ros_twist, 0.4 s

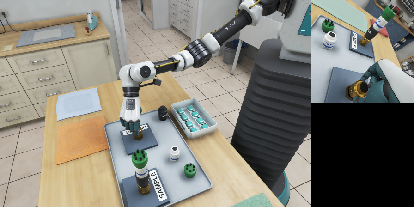R 548 -487 72, 0 1 -100, 88 47 0, 21, tips 14 22 124, 15 71 125, 7 44 74, -10 40 66, -21 39 59. Base. Camera 970 -123 656, -65 -42 -64, -51 86 -5

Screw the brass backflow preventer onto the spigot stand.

twist: {linear: {x: -0.001, y: -0.001, z: -0.001}, angular: {x: -0.02, y: -0.01, z: -1.39}}
gripper: {position: 0.004}
thumb: {thumb_x: 0.003, thumb_y: 0.021, thumb_z: -0.005}
index: {index_x: 0.001, index_y: -0.020, index_z: -0.005}
middle: {middle_x: 0.000, middle_y: 0.000, middle_z: -0.009}
ring: {ring_x: 0.000, ring_y: 0.000, ring_z: -0.009}
little: {little_x: 0.002, little_y: 0.001, little_z: -0.006}
cmd_vel: {linear: {x: 0.000, y: 0.000}, angular: {z: 0.000}}
